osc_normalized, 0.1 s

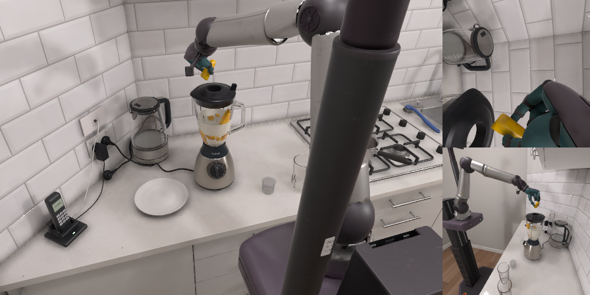R 703 88 1383, 38 -51 -77, 81 58 2, 10, tips 15 27 124, 16 61 126, 6 44 66, -10 42 59, -22 41 53. Camera -279 350 1805, 77 -25 -59, -30 -95 1

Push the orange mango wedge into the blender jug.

[0.008, -0.041, -0.002, -0.008, -0.006, 0.008, 1.00, 0.000, 0.000, 0.000, 0.000, 0.000, 0.000, 0.000, 0.000, 0.000, 0.000, 0.000, 0.000, 0.000, 0.000, 0.000]
